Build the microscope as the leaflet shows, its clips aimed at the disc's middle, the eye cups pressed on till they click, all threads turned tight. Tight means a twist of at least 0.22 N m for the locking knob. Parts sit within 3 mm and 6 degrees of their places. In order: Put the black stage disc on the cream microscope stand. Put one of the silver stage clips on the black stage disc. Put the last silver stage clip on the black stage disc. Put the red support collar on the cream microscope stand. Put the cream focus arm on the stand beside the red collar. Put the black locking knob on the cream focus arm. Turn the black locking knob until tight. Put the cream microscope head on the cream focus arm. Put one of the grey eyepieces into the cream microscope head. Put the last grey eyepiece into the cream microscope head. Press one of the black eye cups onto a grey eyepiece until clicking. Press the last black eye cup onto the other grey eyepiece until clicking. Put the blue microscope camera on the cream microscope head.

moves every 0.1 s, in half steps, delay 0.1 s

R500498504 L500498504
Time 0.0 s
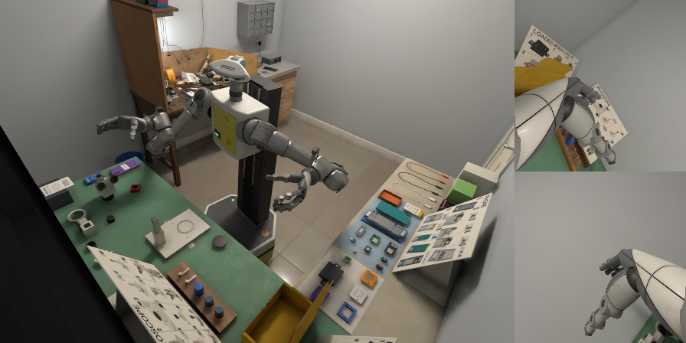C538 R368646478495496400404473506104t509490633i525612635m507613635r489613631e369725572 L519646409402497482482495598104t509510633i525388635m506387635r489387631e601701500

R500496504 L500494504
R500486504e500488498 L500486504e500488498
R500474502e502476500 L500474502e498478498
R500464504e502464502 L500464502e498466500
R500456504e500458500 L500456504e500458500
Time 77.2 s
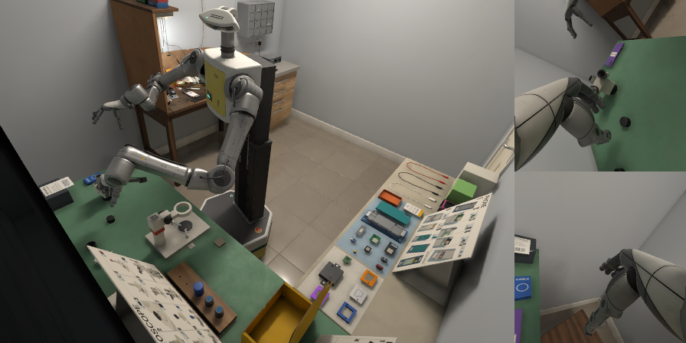C538 R314687561470594483406468489104t509490633i525612635m506613635r489613631e355667659 L360706444472595486556504417043t514479634i526419635m507420635r489456572e469672448

L461574514500504502500
L479564510
L490552505500500502500
L498544502
L502532500
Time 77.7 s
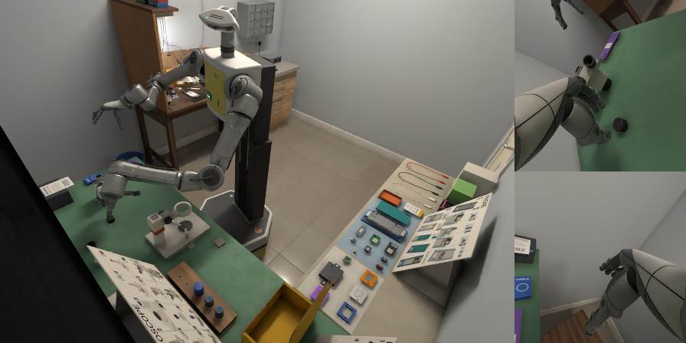C538 R315687561470594483406468489104t509490633i525612635m506613635r489613631e355667659 L353722446471595488554506416043t514479634i526419635m507420635r489457572e462676453

L504518502
L502508502
hold
L502500502
hold
hold
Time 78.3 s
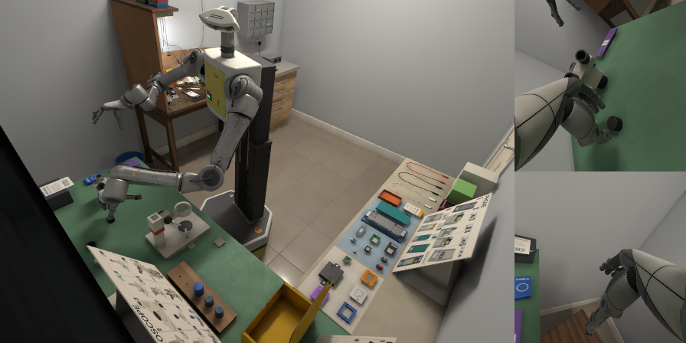C538 R315687561470594483406468489104t509490633i525612635m506613635r489613631e355667659 L353725447471595488554506416043t514479634i526419635m507420635r489457572e462677454

hold
hold
L502498500
L504498498
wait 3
L504514500
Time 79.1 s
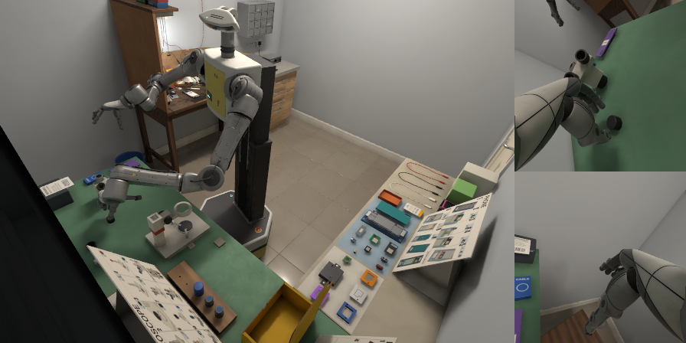C538 R315687561470594483406468489104t509490633i525612635m506613635r489613631e355667659 L354726446471595488554506416043t514479634i526419635m507420635r489457571e463677454

L504530498
L504534498
L502528498
L502516500498500500500
hold
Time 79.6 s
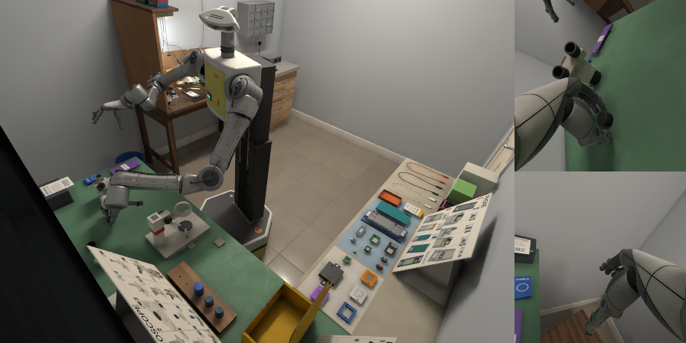C538 R314687561470594483406468489104t509490633i525612635m506613635r489613631e355667659 L354733445471595487554505416043t514479634i526419635m507420635r489457571e462679456

hold
L502498502t500498500i500502500m500502500
Lt501495500i500505500m500505500
Lt501491500i500508500m500508500
Lt502490500i500510500m500510500
hold
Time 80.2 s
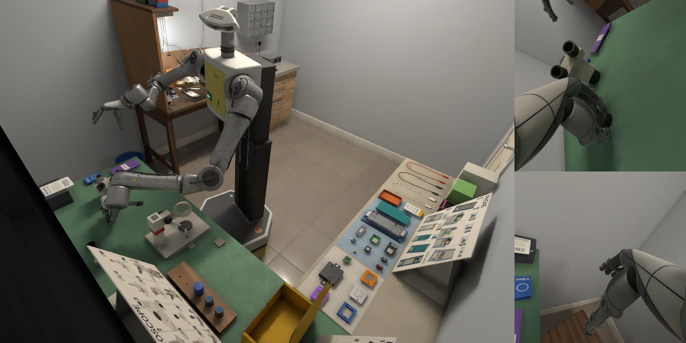C538 R315687561470594483406468489104t509490633i525612635m506613635r489613631e355667659 L354733445471595487554505416030t515473634i526426635m507426635r489457571e462679456

Lt500495499i500502499m500502499r500500499
Lt501487496i499504498m500504497r500500497
Lt502480493i499507497m500508496
Lt501482494i499508498r500500497
Lt501482495i499510498m500510497r500500497
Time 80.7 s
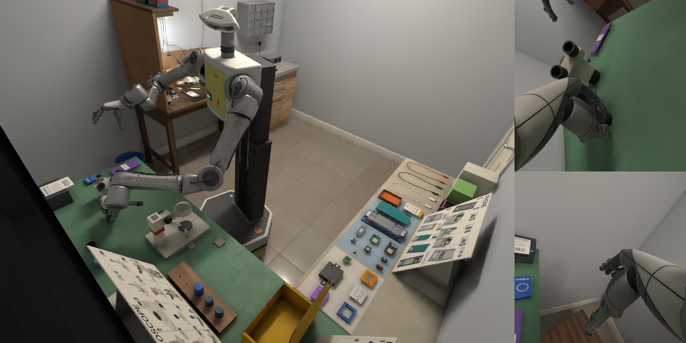C538 R314687561470594483406468489104t509490633i525612635m506613635r489613631e355667659 L354733445471595487554505416024t515468634i526428635m507428635r489457569e462679456

Lt501483495r500500497
Lt501483495r500500497
Lt501482495r500499497
L502494500t501482495r500499497
L504478500t501482495r500499497
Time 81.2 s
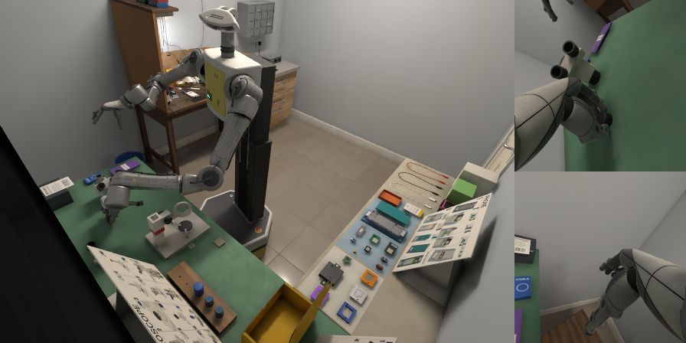C538 R315687561470594483406468489104t509490633i525612635m506613635r489613631e355667659 L354733446471595487554505416024t515469634i526429635m507429635r489456564e462679456

L510458497500496500500t501482495
L529440489502480504500t501482495r500499498
L550428480505466508500t501482495
L569422472507454509500t501482495r500498499e594526496
L581420465507444511500t501482495
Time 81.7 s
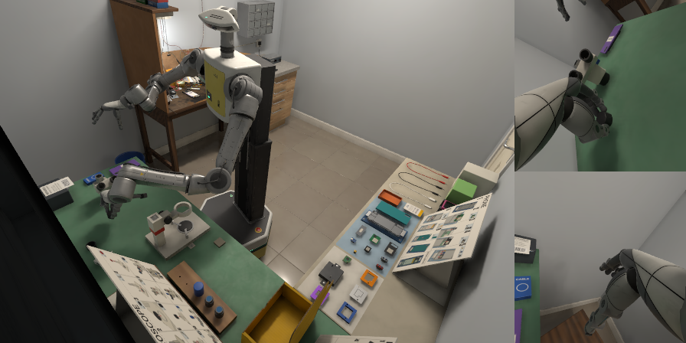C538 R314687561470594483406468489104t509490633i525612635m506613635r489613631e355667659 L361719442471594484568509427024t515469634i526429635m507429635r489455561e477681453

L585422465509440513500t501482495
L584422463509440511500t501481495
L584424463509438505500t502481495e561524524
L584424461508438501500t502481494e541520524
L582430461508438497500t502482494
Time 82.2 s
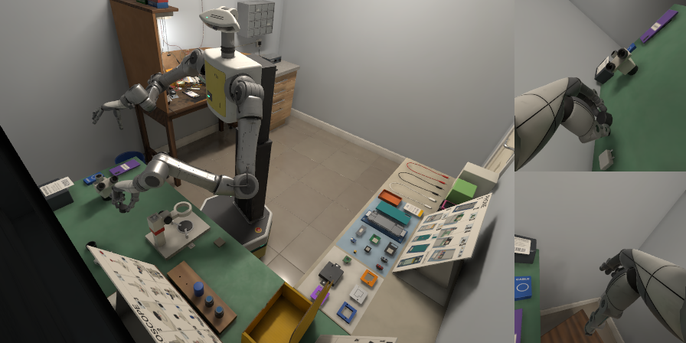C538 R315687561470594483406468489104t509490633i525612635m506613635r489613631e355667659 L384698431475594476595520476024t515469634i526429635m507429635r489453560e498688457

L580434463507436491500t502482494
L577438464504436485500t502482494
L573440464502438484500t502482494
L567448467498442484500t502482494
L561462471496450484500t502482495
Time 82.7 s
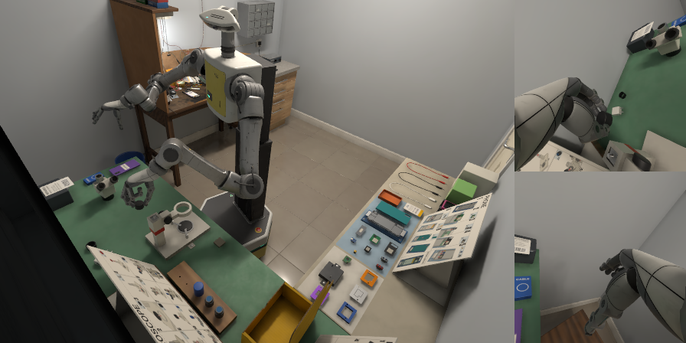C538 R315687561470594483406468489104t509490633i525612635m506613635r489613631e355667659 L403683422496596472595512527024t515469634i526429635m507429635r489453560e499687456

L544492481497464488500t502482495
L529522489497476490500t502482495
L515538494t502482495
L506536497t502482495
L502524502t502482495
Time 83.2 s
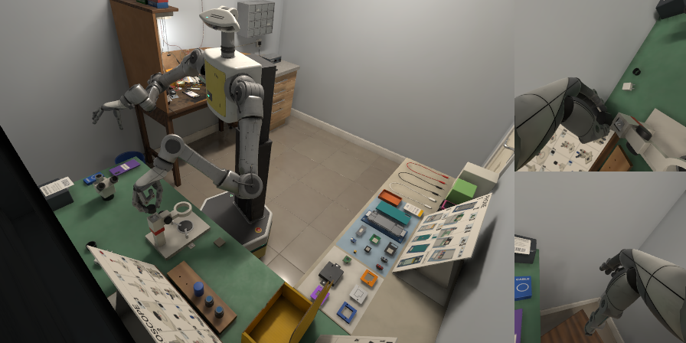C538 R315687561470594483406468489104t509490633i525612635m506613635r489613631e355667659 L414684416513595472584505554024t515469634i526429635m507429635r489453560e500687457

L500510502t502482494
Lt502482494
Lt502482495
L502498502t502482495
Lt502482495
Lt502482495
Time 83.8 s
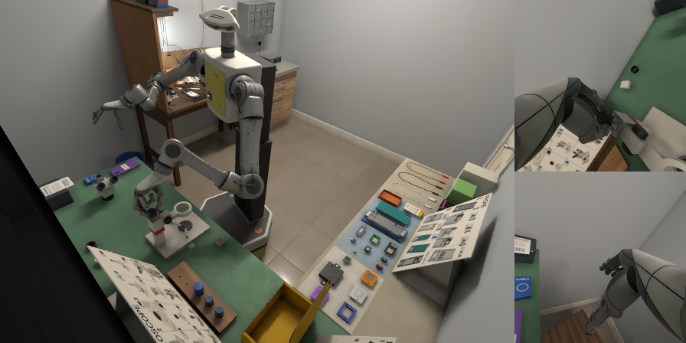C538 R315687561470594483406468489104t509490633i525612635m506613635r489613631e355667659 L414686417513595471584505554024t515469634i526429635m507429635r489453560e500687457

Lt502482495
Lt502482495
L504502504502500504500t502482494i498509497
L507506505503500508500t502482494
L506508503t502482495
L504508502t502482495
L502508502t502482495
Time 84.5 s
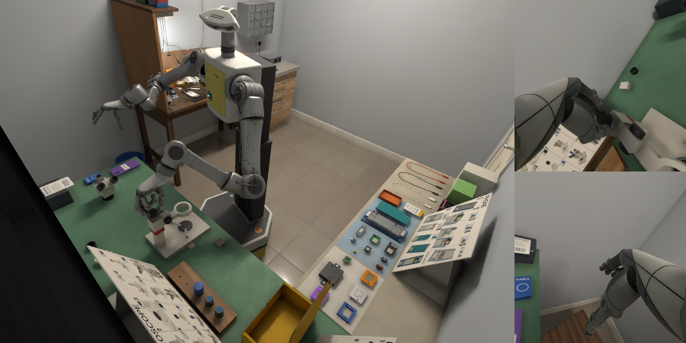C538 R315687561470594483406468489104t509490633i525612635m506613635r489613631e355667659 L415688417510596473584507554024t515469634i526429635m507429635r489453560e502689459

L500510502t502482495
L500508502t502481495
Lt502481495
Lt502481495
Lt502482495
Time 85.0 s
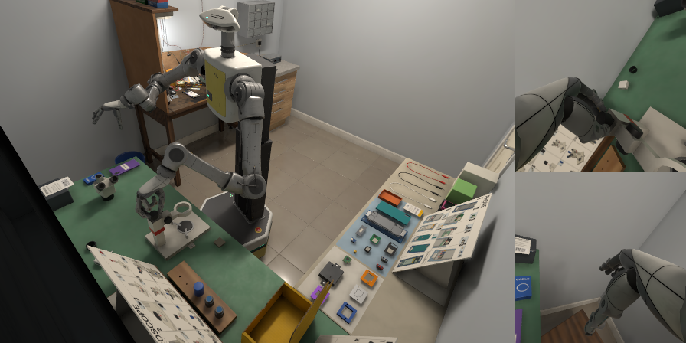C538 R315687561470594483406468489104t509490633i525612635m506613635r489613631e355667659 L415690417510596473584507554024t515469634i526429635m507429635r489453560e503690460

Lt502482495
L502500502500510502500t502482495
L504500502500530502500t502482495
L504500502500552500500t502482495
L506500501500574500500t502482495e564462475
L508500501500586502500t502481495
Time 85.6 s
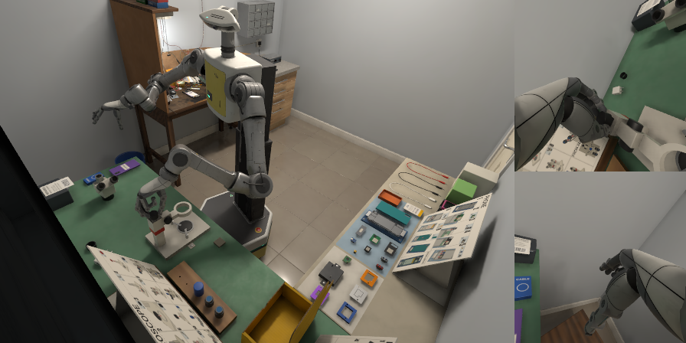C538 R315687561470594483406468489104t509490633i525612635m506613635r489613631e355667659 L415690417500596471598506520024t515469634i526430635m507429635r489453560e513684456

L508500501500588502500t502482495e556440462
L508500499502588502500t502482495e534436458
L506502499502590502500t502482494m499510496e509438457
L506500499502582502500t501490497i499505499m500505498
L504500500502568502500t500499500i500501500m500501500
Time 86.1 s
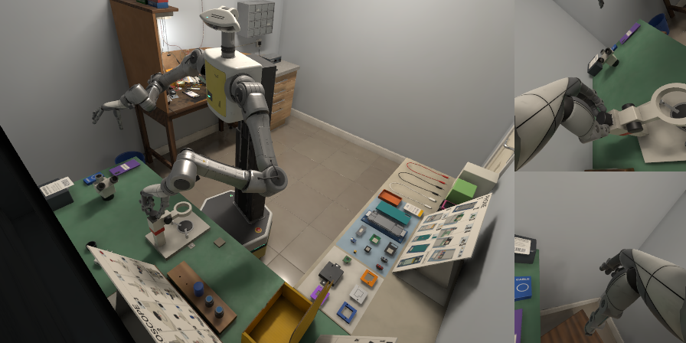C538 R315687561470594483406468489104t509490633i525612635m506613635r489613631e355667659 L415690417479596480582506444024t515470634i525430635m506429635r489453560e520668445

L502498502502548502500t500501500i500499500m501499500
L502498502502524500500
Li500498500m500498500
Lt500499500
Lt500503500i500496500m500496500
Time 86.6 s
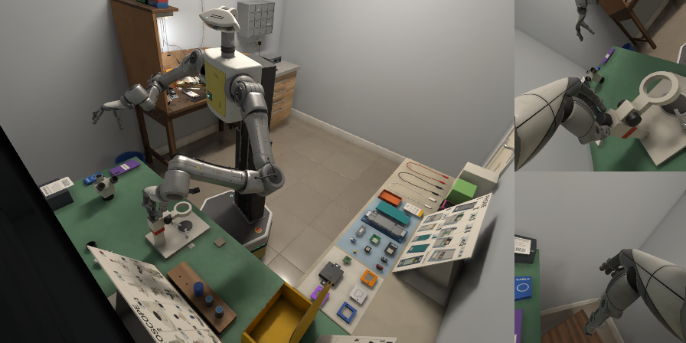C538 R315687561470594483406468489104t509490633i525612635m506613635r489613631e355667659 L415690417475596486568507427029t515472634i526428635m507426635r489453560e517665442

Li500498500
Lt499503500m500498500
L498498502i500499500r500501504
Lr500503507
L500500504r500503507
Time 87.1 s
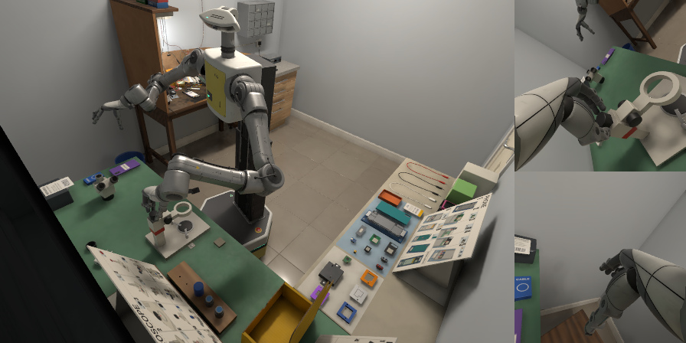C538 R315687561470594483406468489104t509490633i525612635m506613635r489613631e355667659 L415690417475596486568508427035t514475634i526425635m507424635r489455564e516665442

Li500499500r500501506
L502498502r500500504
L502496502498498500500
L500496502502478498500
L498498504505452493500r500500501
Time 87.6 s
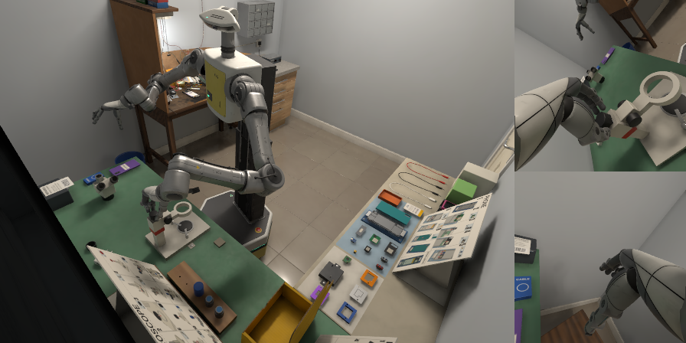C538 R315687560470594483406468489104t509490633i525612635m506613635r489613631e355667659 L415690417476596485573507432035t514475634i526424635m507424635r489456571e518666443

L496498504507428491500e512528521
L494498505509412493500
L494496503511404495500e489546527
L494498503514402496500
L496498500514402498500
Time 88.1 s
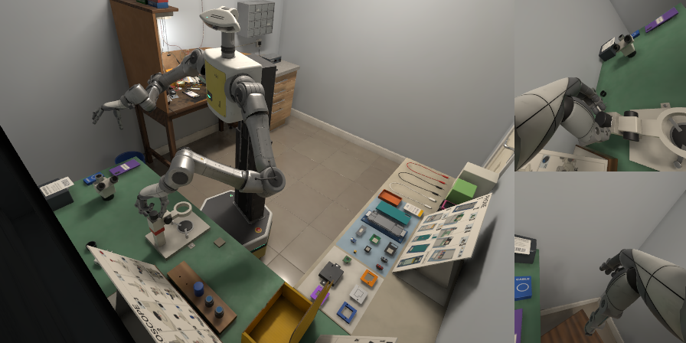C538 R315687561470594483406468489104t509490633i525612635m506613635r489613631e355667659 L415691417497599485600504505035t514475634i526424635m507424635r489456571e517675449

L496496498514402500500e441552529
L498496498512402503500
L500498498513402505500t500499500m500501500
L500498500509416505500t501495500i500504500m500505500
L502498500506434503500t501492500i500507500m500508500
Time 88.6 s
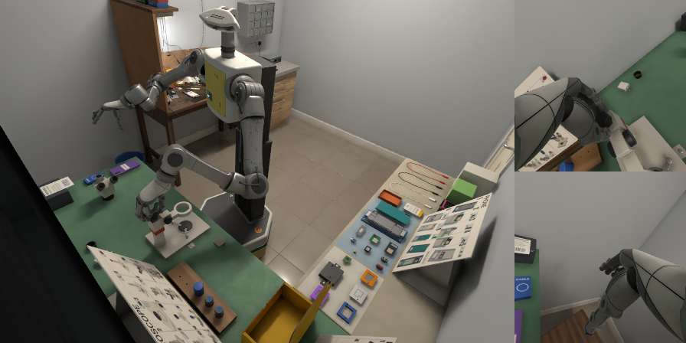C538 R315687561470594483406468489104t509490633i525612635m506613635r489613631e355667659 L414690416500600499560501580033t515474634i526424635m507425635r489456571e501687457

L502498500502460502500t502491500i500510500m500505500
L500498502500488500500t500501500i500504500m500500499
L502500502500520498500t500496499i499500500m500503499
L502500502500548498500t501488497i499503499m499507498r500500498
L502500502500572500500t502481495i499506498m499510497r500500497
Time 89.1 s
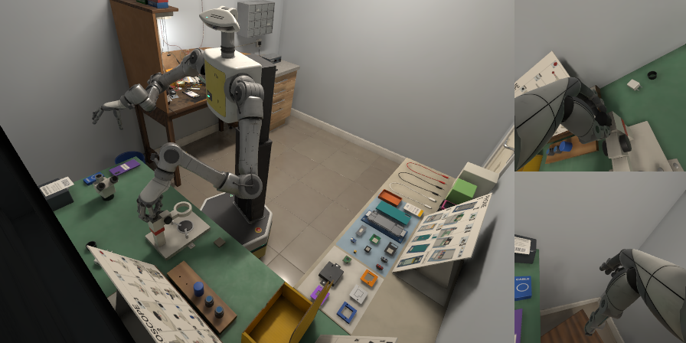C538 R315687561470594483406468489104t509490633i525612635m506613635r489613631e355667659 L414690416500600500555500584027t515472634i525429636m507428635r489456571e498688458

L502498502500588500500t502479494i499509497m500511496r500500497
L502498502500596502500t502479494r500500497
L502498502500600502500t502480494r500500497e536450464
L502498502500600502500t502480494r500500497
L500498502502598502500t501480494r500500497e494448460
